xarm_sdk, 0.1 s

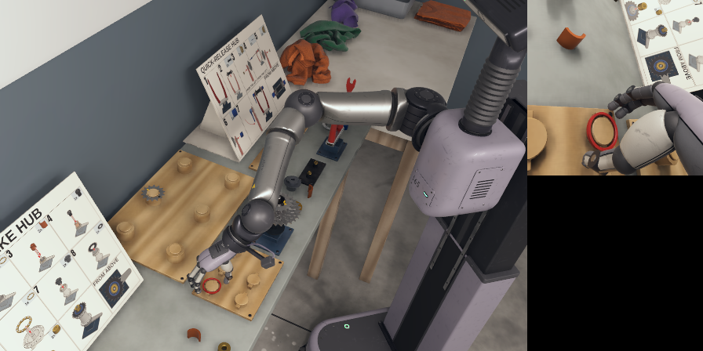R 603 15 848, 0 0 -100, 100 8 0, 54, tips 13 6 104, 20 72 105, 5 72 105, -8 34 55. Base. Camera 790 721 1816, -27 -70 -66, -96 28 10
arm.set_servo_cartesian([603.2, 14.7, 848.4, 179.9, -0.3, 94.5])
arm.set_gripper_position(566)
arm.move_thumb(12.8, 6.0, 104.4)
arm.move_index(20.4, 72.1, 105.1)
arm.move_middle(5.3, 72.5, 104.9)
arm.move_ring(-8.5, 33.9, 55.3)
base.move(0.0, 0.0, 0.0)

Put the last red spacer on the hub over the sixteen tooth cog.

arm.set_servo_cartesian([603.3, 14.6, 846.2, 179.9, -0.3, 94.5])
arm.set_gripper_position(564)
arm.move_thumb(12.8, 6.5, 104.3)
arm.move_index(20.3, 72.3, 105.1)
arm.move_middle(5.2, 72.1, 104.7)
arm.move_ring(-8.5, 33.8, 54.8)
base.move(0.1, 0.1, 0.0)
